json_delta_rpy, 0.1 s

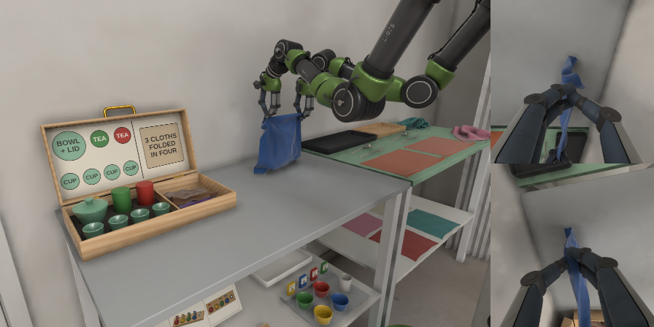R 674 -75 1060, 11 0 -99, -99 4 -11, 0, tips 0 -5 145, 12 1 147, -12 4 147. L 674 117 1090, 11 0 -99, 99 6 11, 0, tips 0 1 144, 12 -5 147, -12 -2 146. Base. Camera -183 898 1290, 74 -58 -32, -62 -78 -1

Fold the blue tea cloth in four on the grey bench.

{"right": {"position": {"x": -9.3, "y": -0.1, "z": -3.7}}, "left": {"position": {"x": -9.0, "y": -0.1, "z": -3.7}}}
